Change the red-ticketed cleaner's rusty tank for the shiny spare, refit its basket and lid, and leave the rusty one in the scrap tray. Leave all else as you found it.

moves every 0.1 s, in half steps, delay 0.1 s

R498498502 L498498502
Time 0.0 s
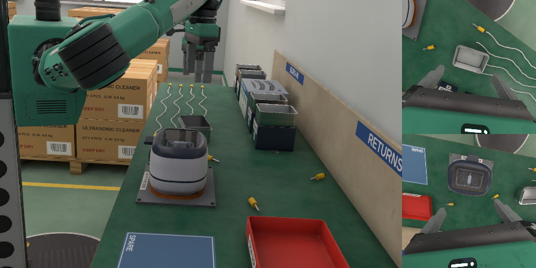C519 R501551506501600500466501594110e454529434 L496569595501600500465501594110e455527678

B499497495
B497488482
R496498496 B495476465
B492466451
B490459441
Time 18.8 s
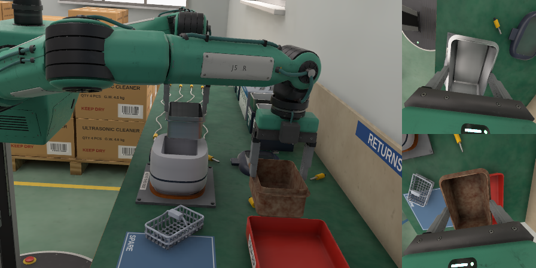C519 R546587432499600500600501501089e457527408 L493577512500600501600500504089e486529604

R546572444e533548519 L494516454498506500500
R531582463498500498500e529548517 L497510482
R519582483e522546513
R506562496e518532511
R500534502
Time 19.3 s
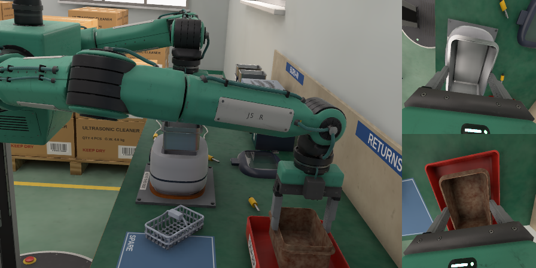C519 R554607422500600500600500501089e463537410 L493579505500600500600500501089e487530598

R498512504
hold
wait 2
R498496502 L498498502
hold
hold
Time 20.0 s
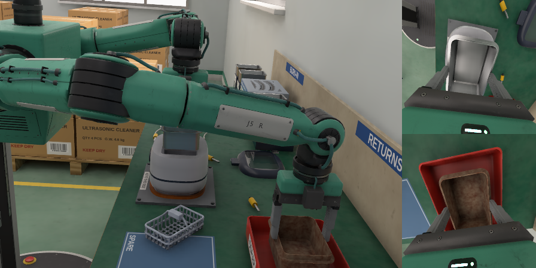C519 R554609422500600500600500501089e463538411 L493579505500600500600500501089e487530598

hold
R498498502500500500516
hold
hold
hold
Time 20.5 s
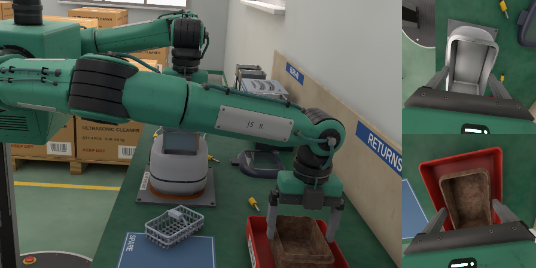C519 R554609422500600500600500501105e463538411 L493579505500600500600500501089e487530598

R498490502 L498500502
R496476502 L496506502
R492468504500494498460 L494514502
R482470507500482498460 L496518504
R466476513500470500460 L498526504
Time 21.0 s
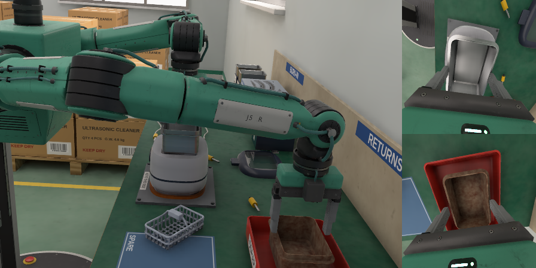C519 R552604423501600500600499507071e461536409 L492582506500600500600500501089e487532598

R443480520500464500467 L498536502
R421486529500464500500e453486458 L498544502
R407490533500468500500e442486454 L498540502
R399494537500472500500e440494454 L498530502
R395498536500474500500e439502456 L498520502
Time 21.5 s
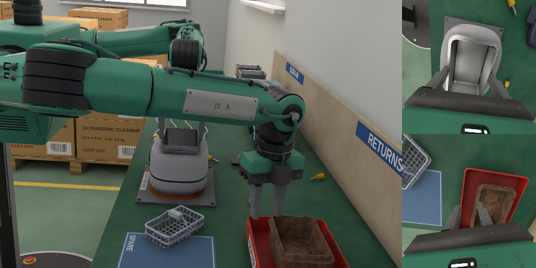C519 R532601430501600500593499537038e446533397 L492593506500600500600500501089e488538598

R395502536500476502500e445508462 L498510502
R395504536500476502500e447510466 L498504502
R397506539500474502500e447512468 L498502502
R399510537500472502500e451514472
R409512533500468502500
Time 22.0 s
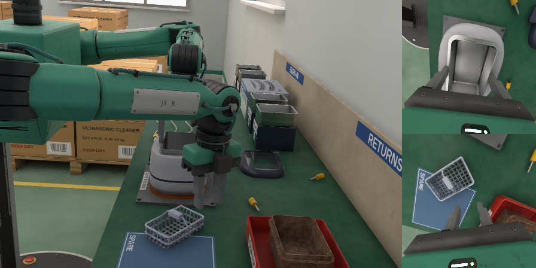C519 R505603440501600500581500559038e430535387 L492594506500600500600500501089e488538598

R427514526502466502500
R451516518502468502500
R474514511500474500500
R490510506500484500500
hold
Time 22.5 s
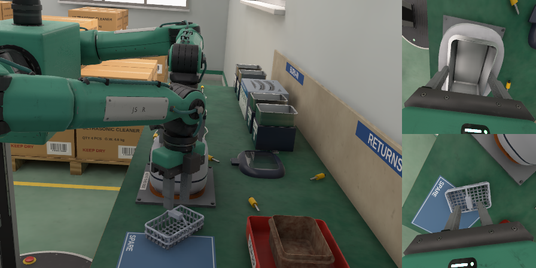C519 R493608444500600500563500577038e425539384 L492594506500600500600500501089e488539598

R498498502
R498496502500500500500
hold
R500504502
R500518502
R500530500
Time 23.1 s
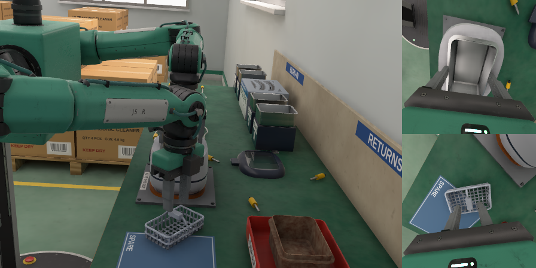C519 R493610445500600501563500578038e425539384 L492594506500600500600500501089e488538598

R498532500
R498526502
R498512502
hold
hold
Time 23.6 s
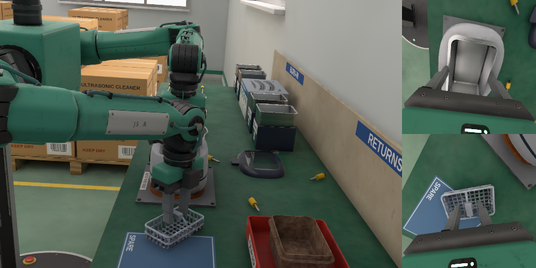C519 R493615444500600500563500578038e426541384 L492594506500600500600500501089e488538598

R498498502500500500462 L498502502500502500516
hold
L498502502500500500500
hold
L496492502
L498476502
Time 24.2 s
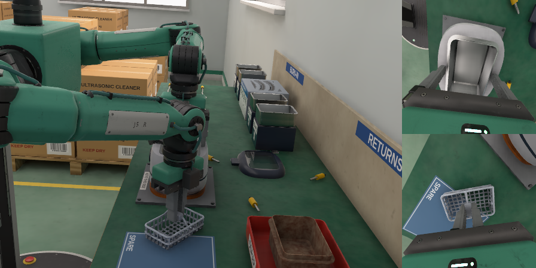C519 R493615444500600501563500578013e426541384 L492595505500600500600500501105e488539598

R498492502 L500466504500494500460
R498482502e504488504 L504470508500482500460
R498464502498496500500 L510480514500470498463
R500434504498490500500 L519484525500464498500e497486518
R500412510500484500500 L529488535500464500500e497486530
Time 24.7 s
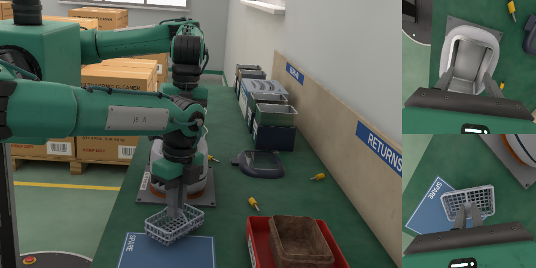C519 R493610444500600500561500579013e425538384 L494588507500600500599500517062e488534601

R497402520500478500500 L541492545500464500500
R497402532500476500500 L552494556500464500500
R498408546500474500500 L562496566500464500500
R498418562500472500500e535454527 L566500570500464500500
R497434580500472500500e549450538 L564504568500464498500
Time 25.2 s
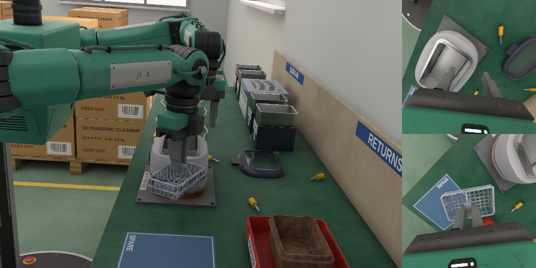C519 R494585452500600500543500590013e429529388 L508587522500600500587500549062e487534613

R495452590500474500500e557456544 L556506562500464498500
R495472598500476500500e562460550 L548510554500464500500
R497486602502478500500e566466556 L542514547500464500500
R497494604502482500500e566468562 L539518543500464498500
R495500604500484500500e566470566 L535522539500464498500
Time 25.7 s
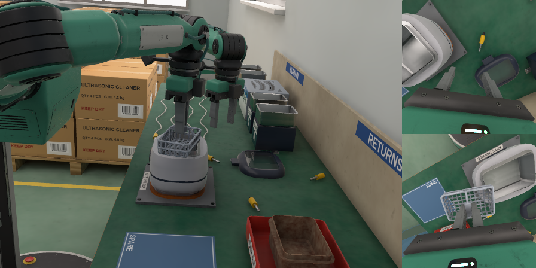C519 R493575478500600500521500598013e445518402 L523590536500600500565500576062e486536622

R494504606500484500500e568476570 L531528535500464500500
R497510598502480500500e562486568 L527532531500464500500
R497518578502476500500e552496558 L523538527500464498500
R496526552502478500500 L517542523500464498500
R497534526 L513546518500464500500
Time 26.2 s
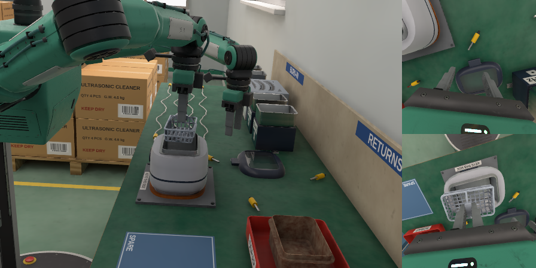C519 R493579502500600500502500600013e460514418 L531599545500600500536500593062e486541626

R498542506 L512552514500464500500
R498544500 L510556510500464500500
R498544500 L504552506500468498500e502522498
R498542500 L500540504500476498500
R496540500e510516504 L498524502500486500500
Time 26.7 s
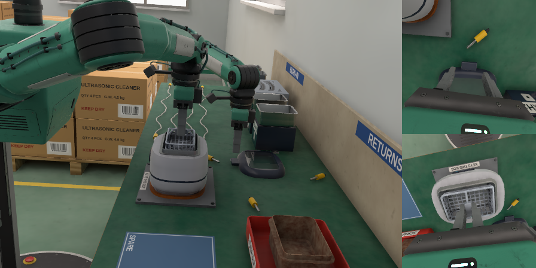C519 R493591504499600500500500600013e463520419 L534614548500600500504500600062e486547627

R496534500 L498510502500494500500
R498524502
R498512502
L498498500500500500500
hold
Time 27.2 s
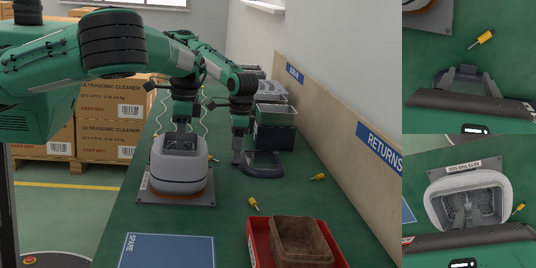C519 R493598504500600500499500600013e465522419 L534616548500600500500500600062e486548627

hold
L496514500500498500500
L496530500500496500500
L496536500
L498530500
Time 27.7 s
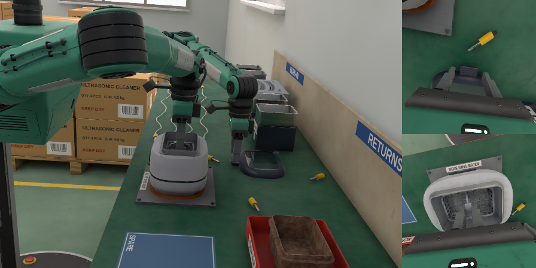C519 R493598504500600500499500600013e465522419 L533621548500600500498500600062e486551626

L498516500
hold
L500498502500500500500
R498500500500500500516 L500498502500500500466
L498498500
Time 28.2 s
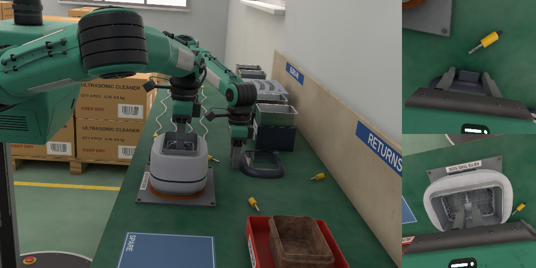C519 R493598504500600500499500600013e465522419 L534624548500600500498500600060e486552626

hold
hold
R498496502 L498494502
R498490502 L498486502
R498480500 L498470500
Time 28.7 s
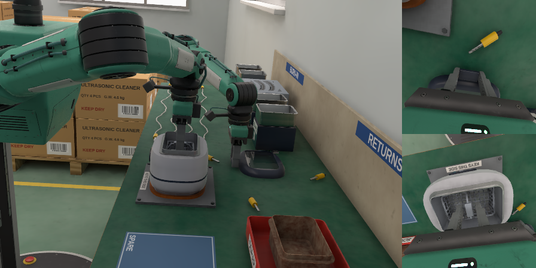C519 R493597504500600500499500600029e465522419 L533623548500600500498500600043e486552626

R498470500 L490444494e500472496
R498460496 L478422487e498458498
R499448472 L465412479e498454494
R500444446 L451416468e498456488
R501458422 L441420460e499460484
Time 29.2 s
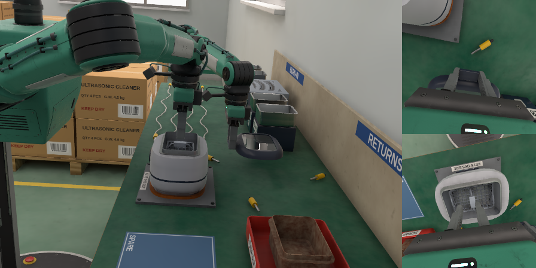C519 R493586498500600500499500600029e458518414 L526604543500600500498500600043e486541626

R499476410 L437426458e499464482
R499488404 L435432456e499462476
R501490404500500498500 L431434456e499462472
R501492404 L429436456e497462472
R499494406 L430438454
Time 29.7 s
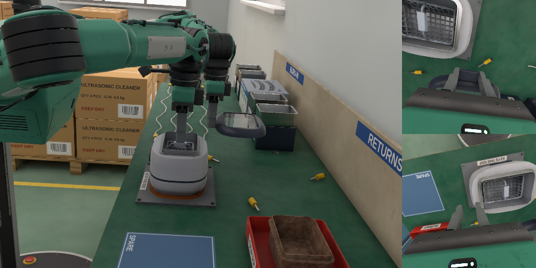C519 R493582472500600501499499600029e441524396 L509586531500600500498500600043e485530620

R501494406 L430438454
R501492406e443526462 L429440456
R499492408e445522468 L430440454
R499494414 L428444454
R500494434 L422458451
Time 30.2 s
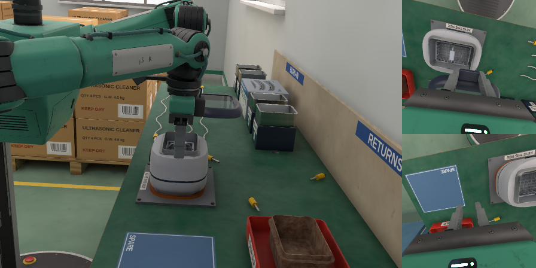C519 R494581446500600501500499600029e425532385 L490570517500600500498500600043e483519610

R499496458 L420478449e492472446
R501496480 L429518456500502500500
L443556464
L463582477
L478588489
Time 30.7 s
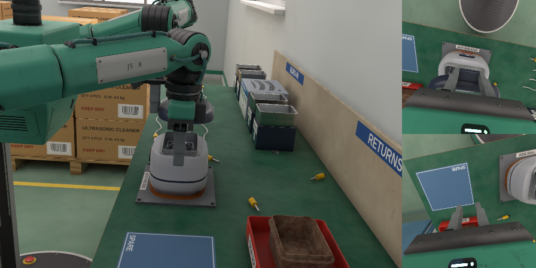C519 R494581440499600501500499600029e422534384 L473578506500600501499499600043e483520598

L488572498
R496498502 L494548500
L498524502
hold
hold
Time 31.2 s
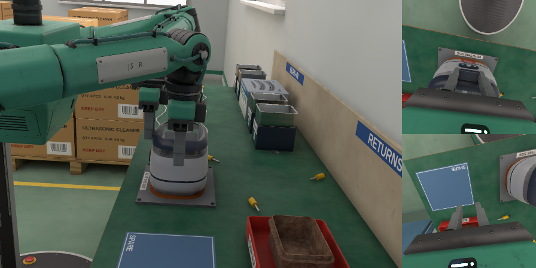C519 R494581440499600500500500600029e421534384 L472590505500600500499500600043e485526596

hold
hold
hold
R498498506
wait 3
L496502502
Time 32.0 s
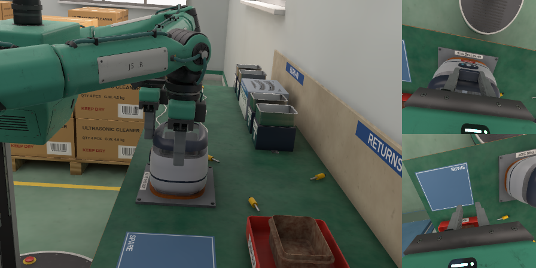C519 R494581441499600500500500600029e422534384 L472590505500600500499500600043e485526596

L496508502
L496514502498500498500
L498516502
L498516502e500502496
L498514502
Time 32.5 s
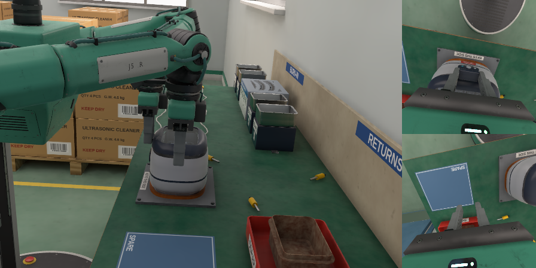C519 R494581441499600500500500600029e422534384 L472594505500600500498500600043e486527596

L498506502
hold
L498498502500500500500
hold
L498500502500500500516
hold
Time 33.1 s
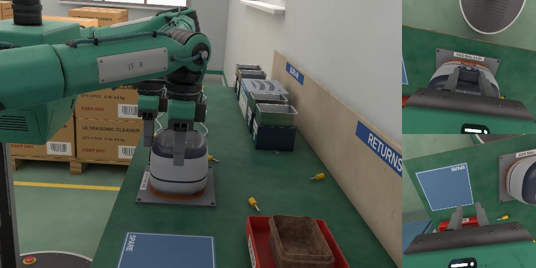C519 R494581441499600500500500600029e422534384 L472595505500600500498500600054e486527596

hold
hold
L498494502
L498480502
L498462502500500500521
L488444502
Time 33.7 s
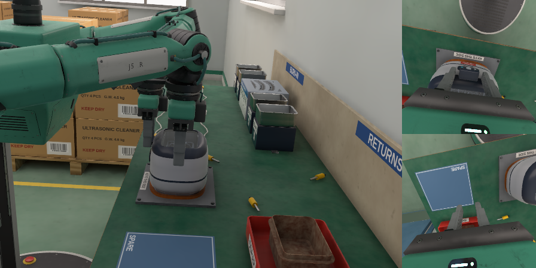C519 R494581441499600500500500600029e422534384 L472593505500600500499500600059e485526596

L474432501
L460430501
L452440500
L458456503
L470472503
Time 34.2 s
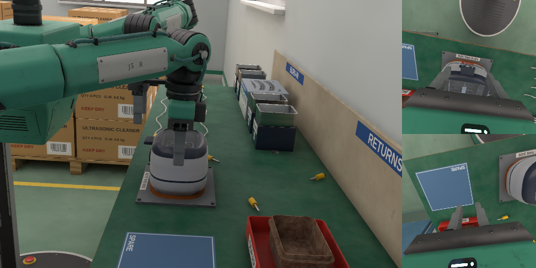C519 R494581441499600500500500600029e422534384 L463576505500600500499500600080e482517596

L486486502
hold
L498500502
hold
hold
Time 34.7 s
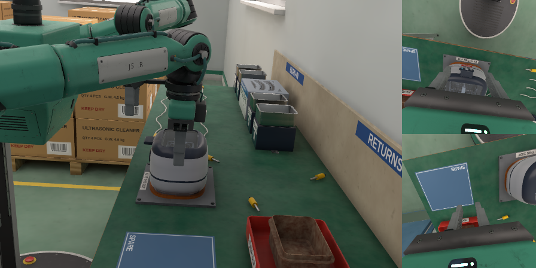C519 R494581441499600500500500600029e422534384 L460574505500600500499500600080e482516595

hold
hold
hold
hold
hold
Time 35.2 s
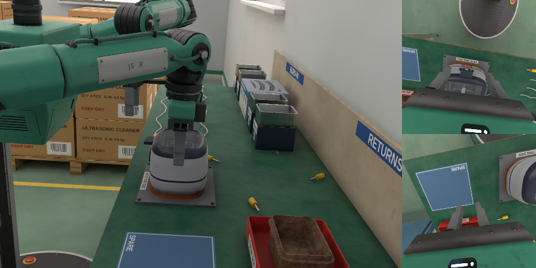C519 R494581441499600500500500600029e422534384 L460574505500600500499500600080e482516595

done
